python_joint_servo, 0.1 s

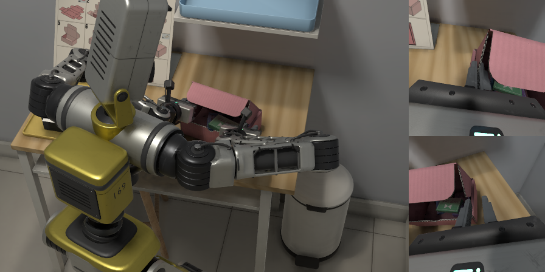R joints 85 48 -124 132 -7 -73 106, 450 -144 123, 88 14 -46, 19 -98 6, 22. L joints 66 28 -105 117 -7 -94 106, 477 82 105, 92 8 -39, 8 -100 0, 2. Torso joints 376. Base. Camera -767 -771 1457, 59 38 -71, 53 -85 -1
right.servo_j([1.477, 0.838, -2.165, 2.305, -0.129, -1.272, 1.843])
right.gripper.move(0.022)
left.servo_j([1.144, 0.488, -1.841, 2.035, -0.126, -1.643, 1.842])
left.gripper.move(0.002)
torso.move(0.376)
base.move(0.000, 0.000, 0.000)

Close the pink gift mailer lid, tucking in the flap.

right.servo_j([1.576, 0.981, -2.163, 2.331, 0.009, -1.045, 1.620])
right.gripper.move(0.055)
left.servo_j([1.143, 0.487, -1.841, 2.035, -0.129, -1.645, 1.844])
left.gripper.move(0.000)
